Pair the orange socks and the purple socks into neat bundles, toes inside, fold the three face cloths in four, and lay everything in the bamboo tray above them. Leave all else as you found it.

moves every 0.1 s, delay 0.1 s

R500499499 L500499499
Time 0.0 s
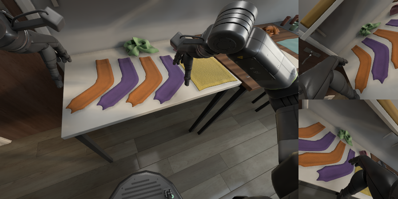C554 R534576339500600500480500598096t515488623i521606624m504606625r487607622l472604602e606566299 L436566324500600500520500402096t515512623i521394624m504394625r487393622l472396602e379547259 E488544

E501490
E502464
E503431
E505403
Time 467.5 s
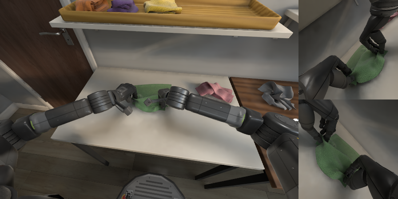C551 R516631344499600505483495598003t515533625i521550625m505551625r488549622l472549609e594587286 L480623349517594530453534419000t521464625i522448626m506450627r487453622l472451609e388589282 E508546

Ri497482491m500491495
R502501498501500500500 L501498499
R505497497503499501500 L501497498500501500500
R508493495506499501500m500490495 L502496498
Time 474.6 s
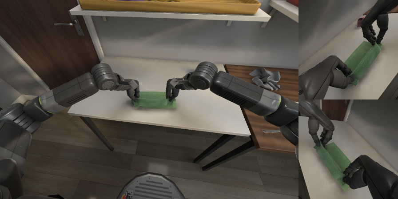C551 R524617346485598485461508592002t516534625i523551626m504551626r488548622l472549609e604575284 L482619346513598484457491410000t521464625i522448626m506450627r487453622l472451609e397584295 E508546

R500507513490500499500 L500506509490500501500
R501508512490500499500e484495513 L500507509490500501500
R501509512491500499500i496481491 L501507509491500502500i497519491
R501509511492500499500 L501506509491500502500
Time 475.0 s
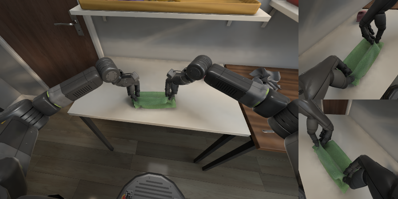C551 R525620351487595471460521589002t516534625i523550626m504551626r488547622l472549609e598573288 L483622349512595471457479412000t520464625i522448626m506450626r487453622l472451609e402584298 E508546

R500508510492500499500 L501505508492500501500
R501508510492500499500 L500506507492500501500
R500507509493500499500 L500505507494501501500
R500506508495500499500 L500504506495501501500
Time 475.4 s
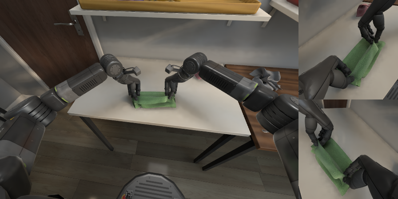C551 R525624354488591461461531586002t516533625i522550626m504551626r488547622l472549609e591574292 L483624352510592461457468415000t520464625i520448626m506451626r487453622l472451609e406584301 E508546

R501503504497500499500 L500502503
R501501501 L500500500498500500500
hold
hold
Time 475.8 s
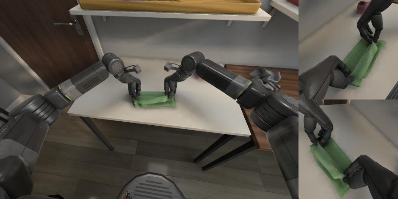C551 R524625356488590459461534586002t516533625i522550625m504551626r488547622l472549609e589574293 L483625353509590458457466417000t520464625i520448626m506451626r487453622l472451609e408584302 E508546

hold
R501497497
R501495496
R501494494 L500499498
R501495493
